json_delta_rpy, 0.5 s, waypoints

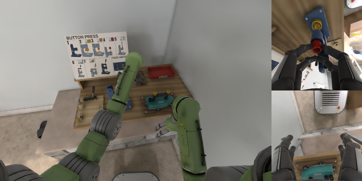R 335 -197 98, 0 0 -100, 0 100 0, 126, tips 18 -74 147, 18 74 147, -18 74 147, -18 -74 147. L 595 88 172, 12 40 -91, -96 29 0, 18, tips 19 17 146, 18 -18 146, -18 -5 142, -18 6 143. Base. Camera 111 -3 707, 66 -2 -75, -3 -100 0

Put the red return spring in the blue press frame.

{"right": {"position": {"x": -0.1, "y": 0.0, "z": -0.1}, "rotation": {"roll": 0.0, "pitch": -0.1, "yaw": 0.0}}, "left": {"position": {"x": -0.2, "y": -0.7, "z": -1.3}, "grip": 0.03, "thumb": {"thumb_x": 0.0, "thumb_y": -4.0, "thumb_z": -1.0}, "index": {"index_x": 0.0, "index_y": 5.9, "index_z": -2.0}, "middle": {"middle_x": 0.0, "middle_y": 3.0, "middle_z": -1.0}, "ring": {"ring_x": 0.0, "ring_y": -3.0, "ring_z": -1.0}}}
